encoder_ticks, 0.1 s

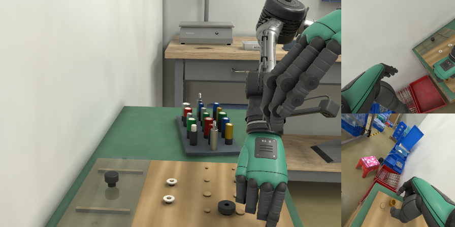R joints 121 14 -110 98 106 -37 -1, 451 144 865, 0 -1 -100, 18 98 -1, 20, tips 15 22 124, 15 72 125, 6 43 74, -10 40 66, -22 39 60. L joints 108 79 -51 122 88 -99 41, 440 295 1094, 0 1 -100, -100 1 0, 96, tips 15 12 123, 21 -106 124, 4 -106 125, -13 -107 122, -28 -104 102. Torso joints 161. Base. Camera 603 702 1227, 1 -95 -31, -100 -1 1
3430,2205,799,3162,3258,1630,2033,20,15,22,124,15,72,125,6,43,74,-10,40,66,-22,39,60,3272,2941,1464,3441,3051,924,2515,96,15,12,123,21,-106,124,4,-106,125,-13,-107,122,-28,-104,102,161,0,0,2048

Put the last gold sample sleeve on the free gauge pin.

3428,2204,800,3159,3260,1628,2031,20,16,23,124,15,72,125,6,43,73,-10,40,66,-21,39,59,3272,2942,1464,3441,3051,924,2515,96,15,12,123,21,-106,124,4,-106,125,-13,-107,122,-28,-104,102,161,0,0,2048
